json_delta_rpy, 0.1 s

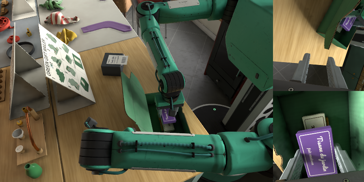R 511 28 75, -1 -1 -100, 98 -20 -1, 56. L 718 195 236, -43 -25 -87, -87 -15 48, 32. Base. Camera 774 434 798, -19 -61 -77, -94 33 -3

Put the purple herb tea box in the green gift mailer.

{"right": {"position": {"x": -0.2, "y": -0.3, "z": -6.0}, "grip": 0.46}, "left": {"position": {"x": -0.1, "y": -0.3, "z": 0.1}}}
